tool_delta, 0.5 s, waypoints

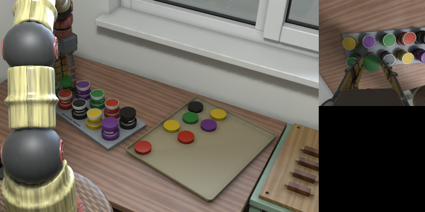R -310 981 1454, 0 100 -2, 70 -1 -71, 57. Base. Camera 1117, 1 60 80, 100 -2 0

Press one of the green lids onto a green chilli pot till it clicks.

R481416524501501500494 B500500500
